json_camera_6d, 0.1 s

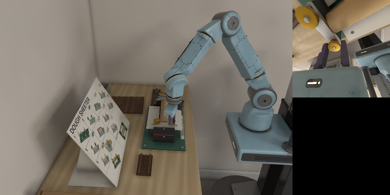R 121 93 1147, 1 86 51, 38 -47 79, 32. Base. Camera 783, -1 -87 -50
{"arm": {"position": [0.121, 0.093, 1.147], "rotation": [-0.925, -0.189, 0.331, 0.381, -0.473, 0.794], "gripper": 0.032}, "base": [0.000, 0.000, 0.000]}

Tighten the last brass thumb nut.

{"arm": {"position": [0.121, 0.095, 1.144], "rotation": [-0.884, -0.232, 0.406, 0.468, -0.454, 0.759], "gripper": 0.019}, "base": [0.000, 0.000, 0.000]}
